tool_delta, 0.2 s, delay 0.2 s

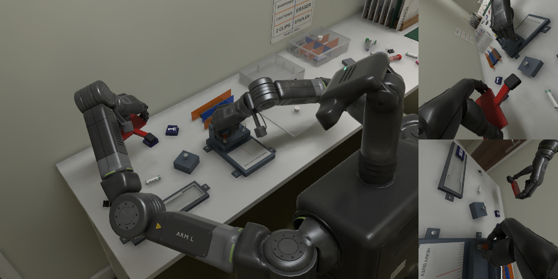R 11 789 853, -2 94 34, -100 0 -6, 2, tips 15 34 125, 16 58 126, 6 45 65, -10 42 58, -21 41 52. L -268 712 823, -24 95 22, -67 0 -74, 86, tips 14 6 124, 24 -96 125, 6 -95 125, -10 -43 56, -22 -41 51. Base. Camera 869, -3 69 73, 100 5 0

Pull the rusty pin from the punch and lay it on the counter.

R496501487500500500498t501510498i501492498m500500500r500500500l500500500 L500500499500500500485t503453498i498526500m500525497r500501500l501501501 B500500500
